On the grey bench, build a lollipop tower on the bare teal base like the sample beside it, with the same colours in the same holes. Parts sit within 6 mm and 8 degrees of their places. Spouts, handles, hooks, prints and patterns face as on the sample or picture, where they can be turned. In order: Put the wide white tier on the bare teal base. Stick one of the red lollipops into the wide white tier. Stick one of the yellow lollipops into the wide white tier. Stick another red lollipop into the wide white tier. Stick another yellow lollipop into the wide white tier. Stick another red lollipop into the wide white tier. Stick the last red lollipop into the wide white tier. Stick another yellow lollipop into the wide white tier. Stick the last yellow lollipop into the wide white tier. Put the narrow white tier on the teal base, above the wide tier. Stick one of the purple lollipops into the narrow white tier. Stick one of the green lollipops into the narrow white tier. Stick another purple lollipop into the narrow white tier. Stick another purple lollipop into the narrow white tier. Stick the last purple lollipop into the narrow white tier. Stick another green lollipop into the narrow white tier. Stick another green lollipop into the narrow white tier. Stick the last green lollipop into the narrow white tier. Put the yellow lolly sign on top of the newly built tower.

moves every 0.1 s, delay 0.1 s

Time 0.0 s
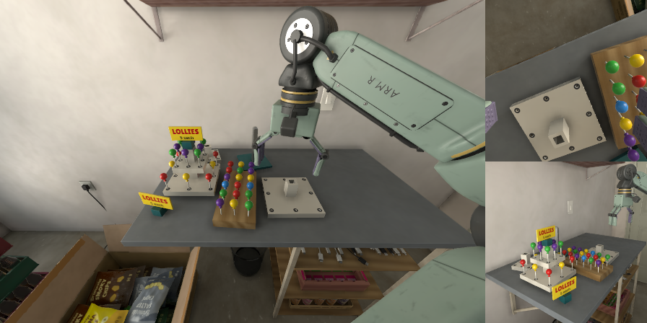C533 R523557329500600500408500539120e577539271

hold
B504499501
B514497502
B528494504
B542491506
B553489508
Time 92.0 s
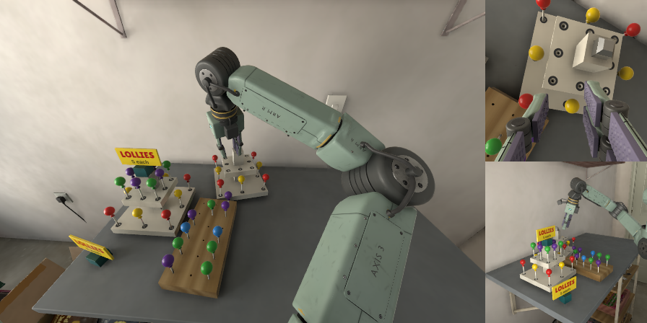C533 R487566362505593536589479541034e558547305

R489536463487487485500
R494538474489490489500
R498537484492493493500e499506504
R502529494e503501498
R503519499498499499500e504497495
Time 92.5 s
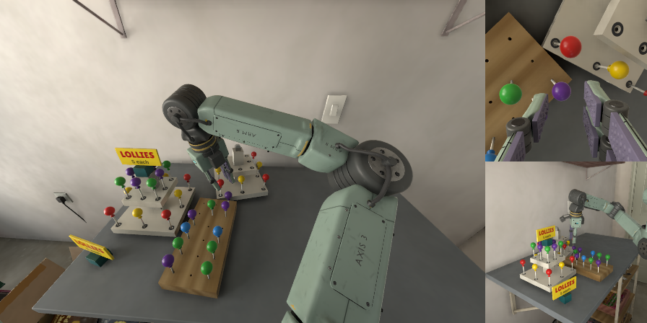C533 R482583346521595521572470562034e554546309

R502509501
hold
hold
hold
R503508501
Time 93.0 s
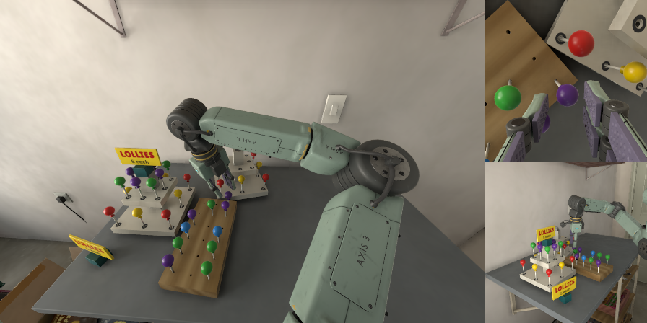C533 R483588346522596520571471564034e555546308

R505516503
R506520504500499500500
R505518504
R503511502
hold
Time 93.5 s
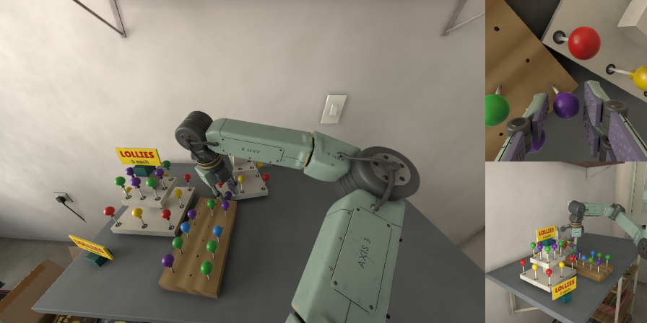C533 R485596347522596520571471564034e557549308

hold
R500500500500500500485
R500500500
hold
hold
hold
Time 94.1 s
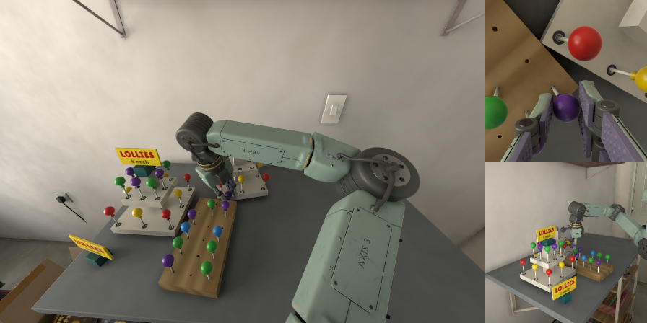C533 R485596347522596520571471564023e557549308

hold
R500500500500500500496
hold
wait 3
R500487500
R500472500
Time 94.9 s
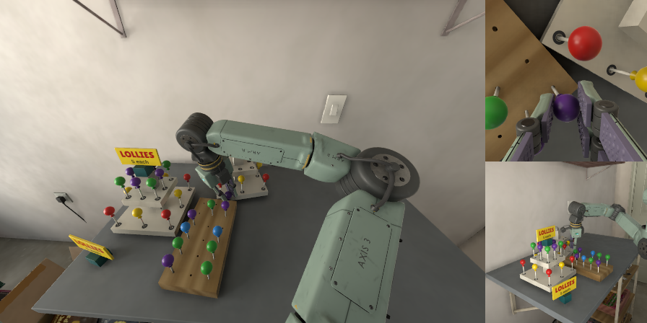C533 R485596347522596520571471564022e557549308

R499457501
R499450503
R499448511
R498451520
R497460533
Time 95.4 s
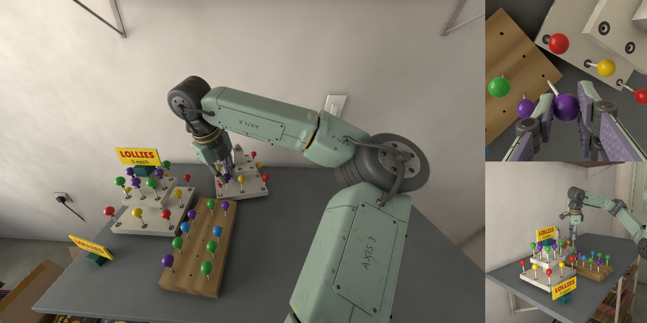C533 R485575349521596520571471564022e553540306

R495470544
R495482550e470498517
R495489555
R496495557
R497498556
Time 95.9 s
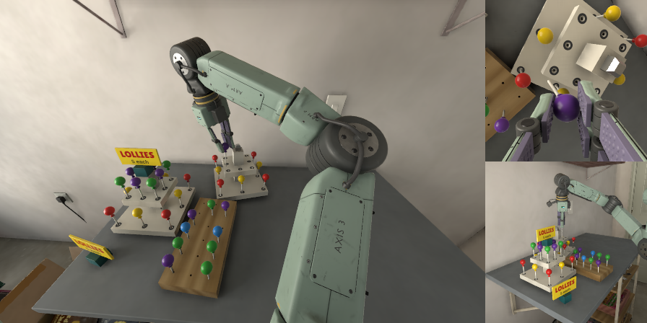C533 R483561371521596518571472565022e539536312

R501499551502500500500
R506499545
R516502531
R523505517
R521509507
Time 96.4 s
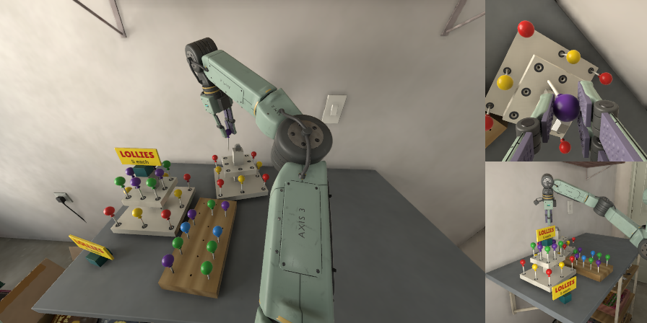C533 R485560394521596519571472564022e524538319

R513511503
R504508501
hold
hold
R501501501
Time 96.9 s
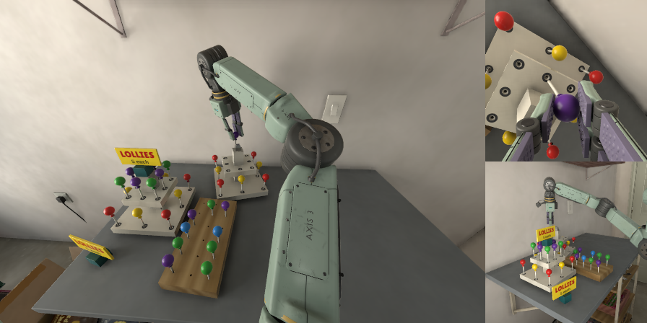C533 R490564396521596520571471564022e529540318

hold
hold
hold
R501507500
R501513500
R501516500
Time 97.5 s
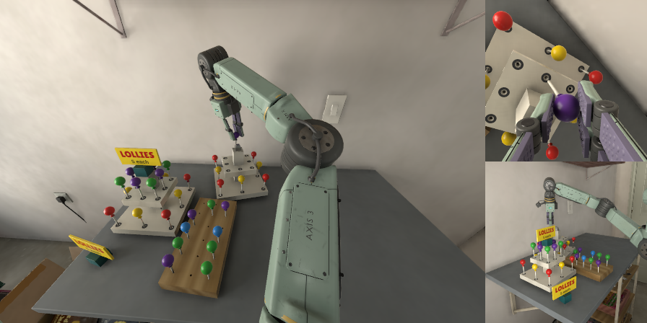C533 R491565396521596520571471564022e530540318

R499514500
R500513500
R500512500
R500508500
R500504500500500500512
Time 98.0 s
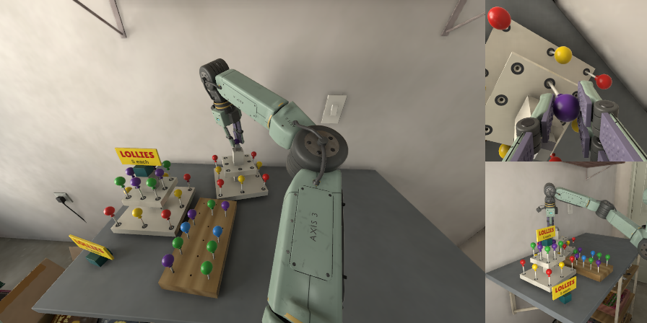C533 R491572396521596520571471564022e533543319

hold
hold
hold
hold
hold
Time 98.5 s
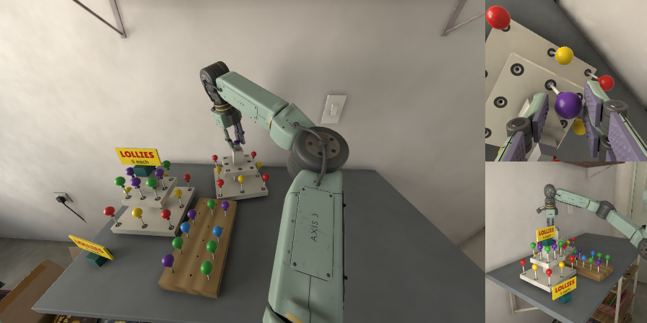C533 R491573396521596520571471564034e533544319

hold
R497488497
R494476493
R489467485500497500500
R487468476499494500500
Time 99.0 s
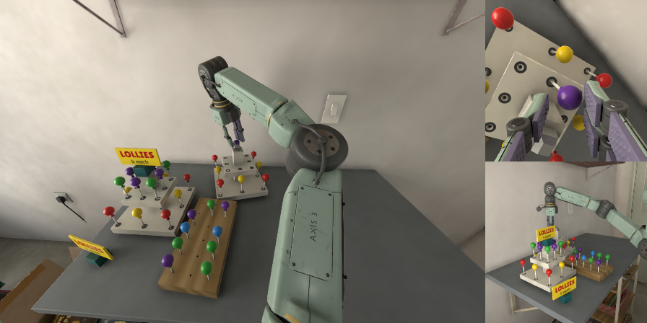C533 R490568395521596520571471564034e532542318

R486480465499489500500
R486496457499485500500e525499489
R487510453499483501500
R489518453498482501500
R489523453498482500500
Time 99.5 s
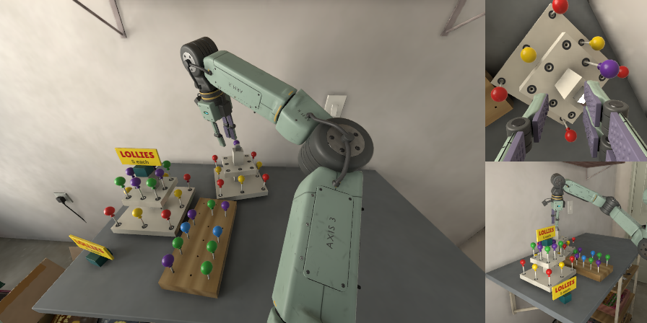C533 R483561377517596523557471577034e539538313

R489526454498482500500
R490526455499483501500
R490527454499482501500
R490527454499482500500
R489527456500482500500e515518499
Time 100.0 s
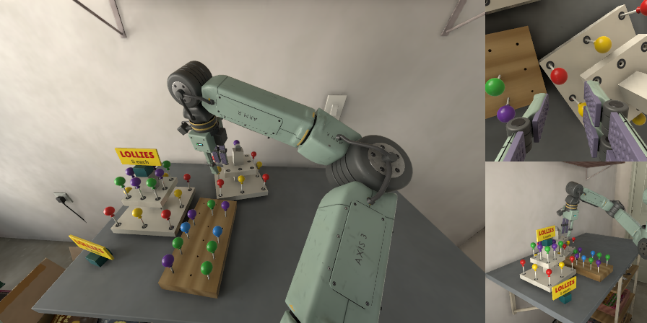C533 R477573353509596527530472591034e553544309

R491526461500485500500e512518501
R492525468500487500500
R495521481499492500500
R497516492499495500500
R499509498
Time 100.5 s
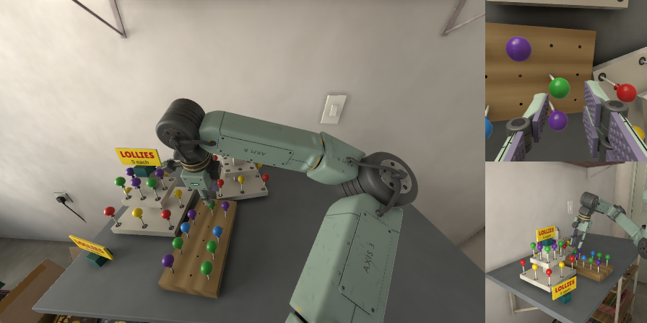C533 R473586336502595530507470595034e558552308

hold
hold
hold
R500509503
R500517505
R500521506
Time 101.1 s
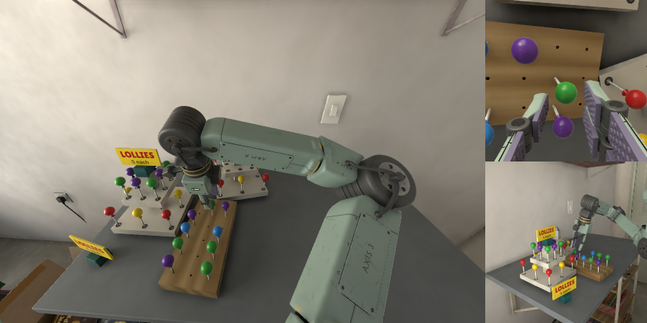C533 R473589336502596529505471596034e559554309

R500518505
R500511503
hold
hold
R500499500500500500485
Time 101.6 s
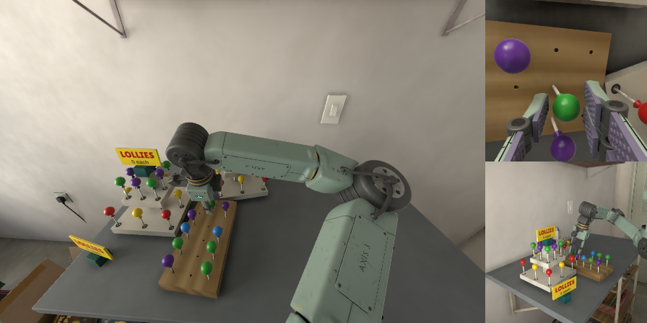C533 R473597338502596529505471596034e560557310

hold
hold
hold
hold
hold
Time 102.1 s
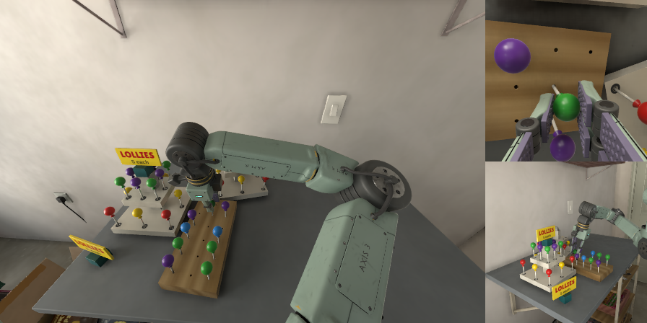C533 R473596338502596529505471596022e560557310

R500488500500500501496
R500476500
R500466500
R498465502
R494469514
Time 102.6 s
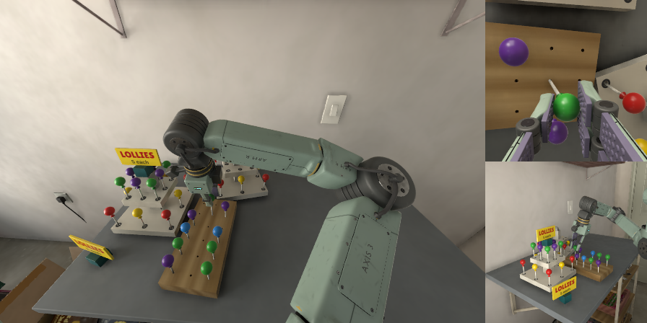C533 R473588338501596529505471596022e559554309

R490473528e480489509
R489478541e477493513
R491482546
R497483550
R503483550
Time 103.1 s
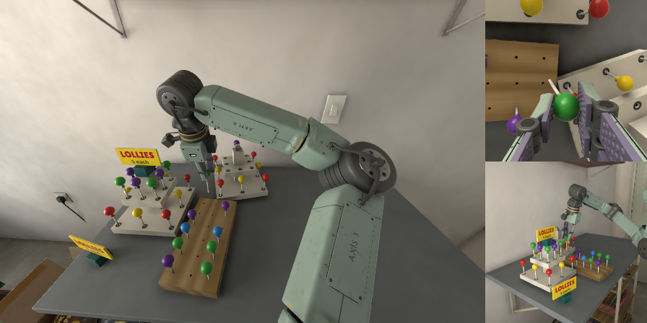C533 R469575352501596528505472596022e550548313

R509483550
R514483549
R517483548
R518483547
R517487542
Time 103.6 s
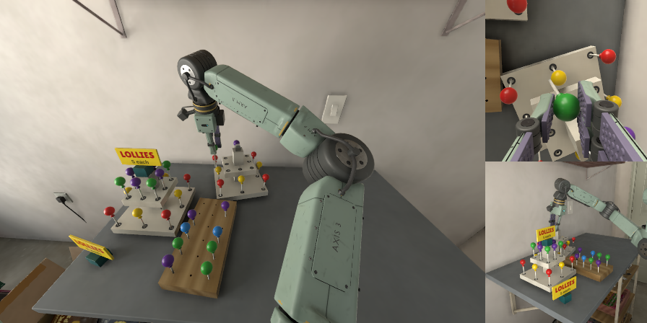C533 R473566377501596528505472596022e542546316

R515492535
R511500524
R507506514
R503506506
hold
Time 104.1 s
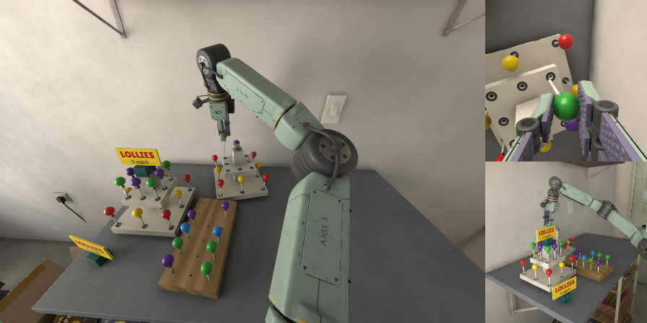C533 R480563393501596529505471596022e537545318

hold
R500500501
R501500502
R501500502
hold
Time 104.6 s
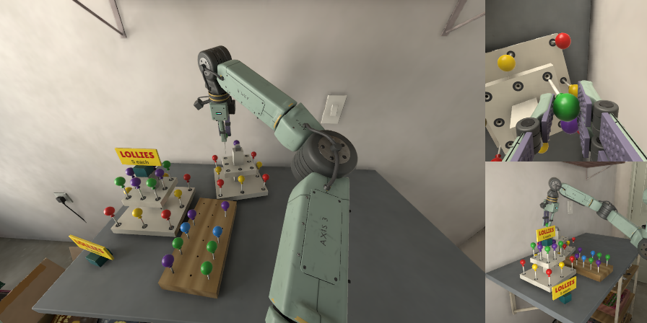C533 R480564394501596529505471596022e537545318

hold
hold
R500507500
R499514500
R500517500
R500514500e504510503
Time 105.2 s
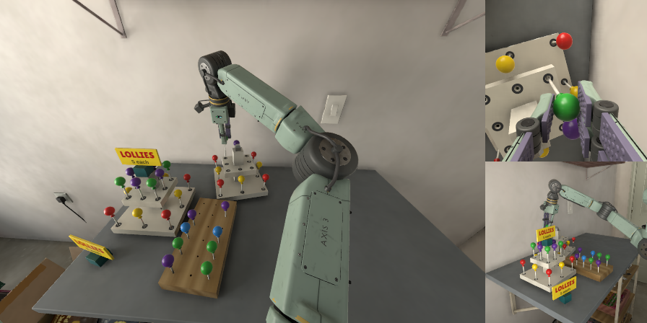C533 R480567394501596529505471596022e538547319

R500512499
R499512500
R500509500
R500504500500500500512
R500501500
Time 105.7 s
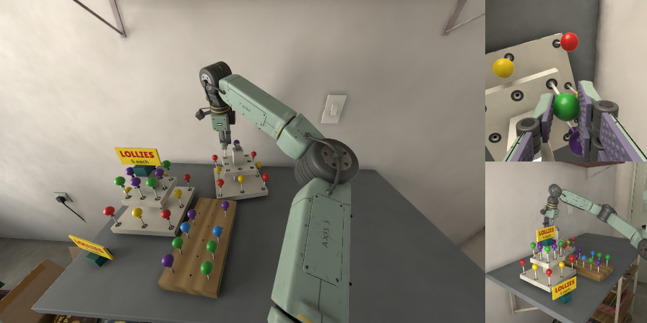C533 R480573393501596529505471596022e540550319

hold
hold
hold
hold
hold
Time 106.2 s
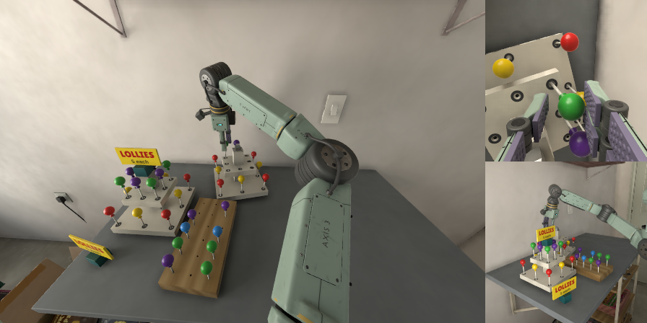C533 R480573394501596529505471596034e540551319

hold
R500488496
R500476491
R500471480500499500500
R501479470500498500500
R503494459500496499500
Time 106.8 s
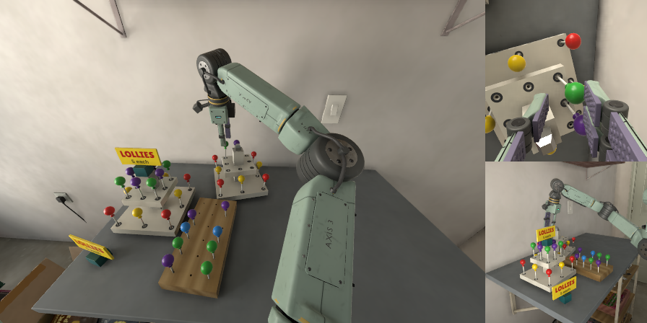C533 R480564388501596529504471596034e540547318

R504508450499494499500
R505518447499493500500
R505523447499493500500e534518486
R505525447499493500500
R504525448499493500500e529509480
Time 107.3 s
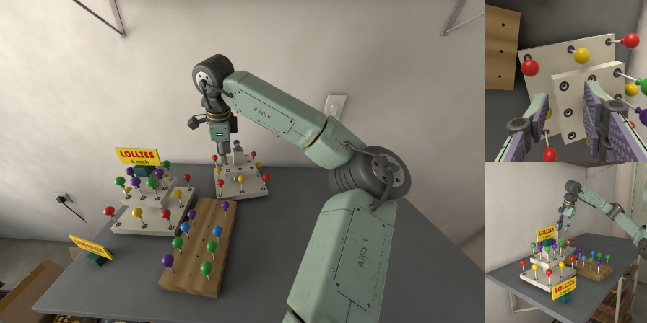C533 R482570363499595530494470595034e555549310

R504525448499493500500e529500473
R504525449498493500500
R504525454498493500500
R503525462499494500500
R502521477
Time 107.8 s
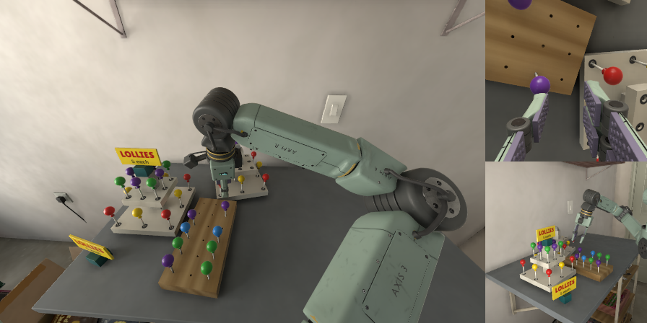C533 R484582338495595530482470594034e569553299

R500516488
R500509497498499501500
hold
R500501500
hold
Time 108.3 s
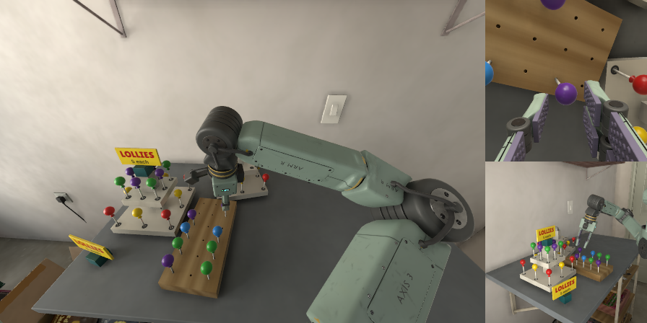C533 R485588334494596528480471594034e572557297

R500502500
R500508503
R500516505
R499520506
R499518505
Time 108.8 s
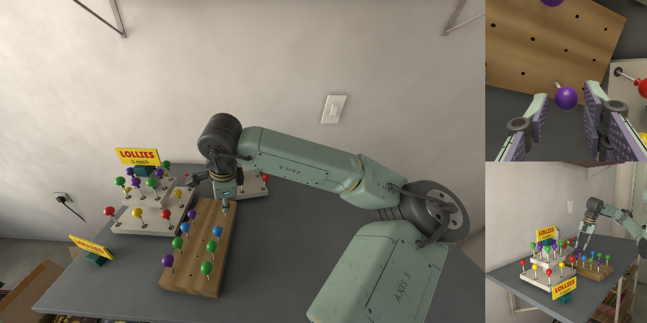C533 R484592335494596528480471594034e572559298

R499511504501500500500
hold
R500500500
R500499499500500500485
hold
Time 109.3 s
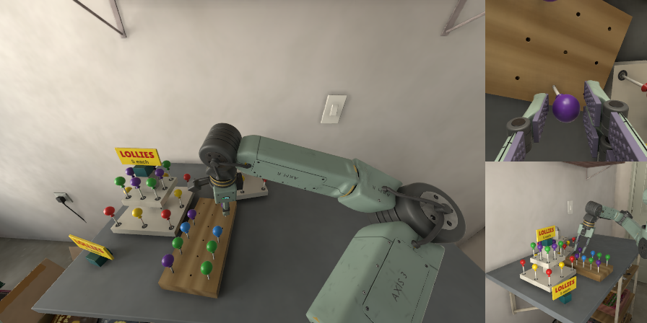C533 R484596336494596529480471594034e573561298

R500500500
hold
hold
hold
R500500500500500500496
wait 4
R500486500
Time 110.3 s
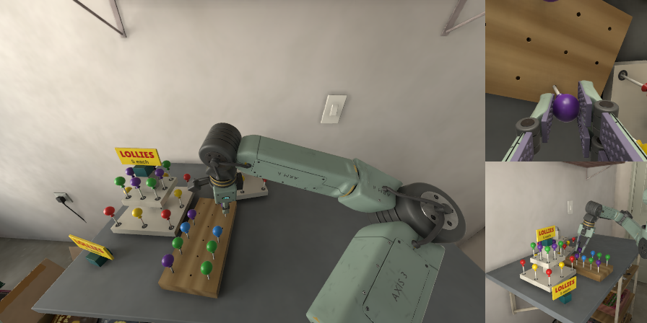C533 R484596336494596529480471594022e573561298

R500471501
R502458503
R505454507
R515458519
R524465531
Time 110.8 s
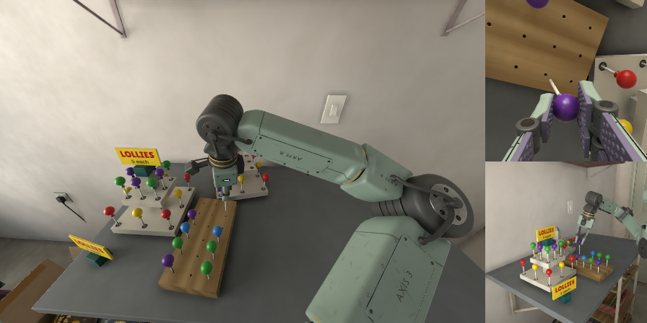C533 R485581337494596529480471594022e570554297

R530475540e501493494
R531481543e501489491
R531484547e498491496
R528485550
R520486553
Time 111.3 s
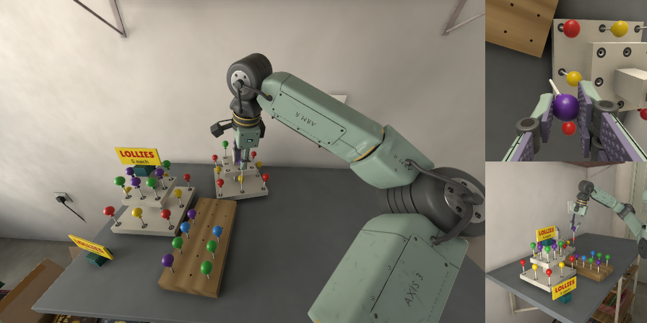C533 R499568357494596528480471594022e570549295

R512487553
R505489550
R500494545
R497501531
R497507518
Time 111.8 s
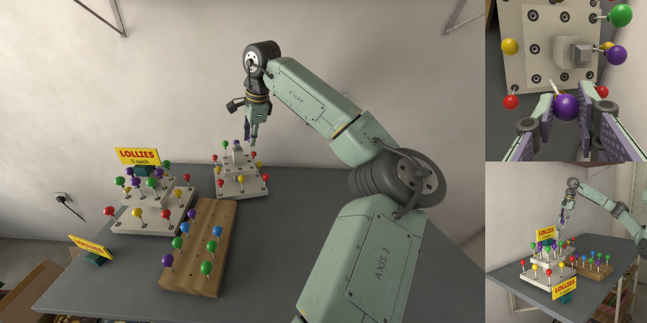C533 R505562382494596528480472594022e560547304

R499507508
hold
hold
hold
R500507500
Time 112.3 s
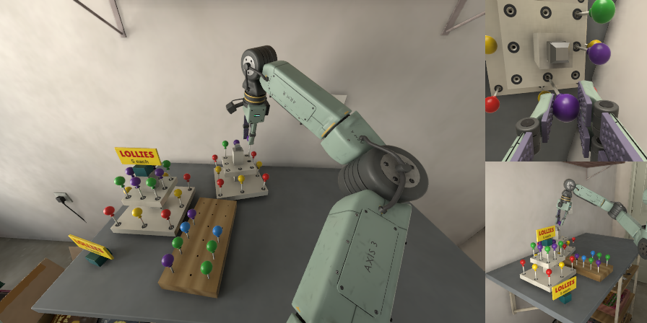C533 R505564387494596529480471594022e558547307

R500513500
R500516500
R500514500
R500513500
R500512500
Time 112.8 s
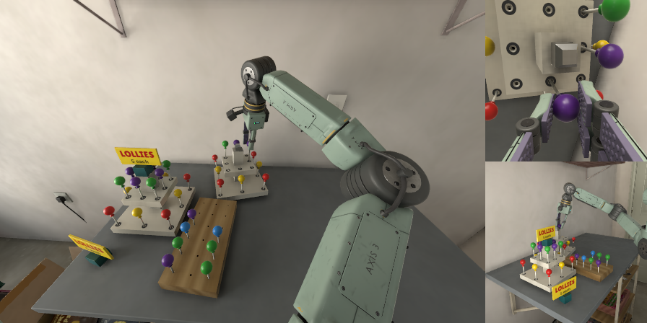C533 R505570387494596529480471594022e560550306

R500508500
R500504500500500500512
hold
R500501500
hold
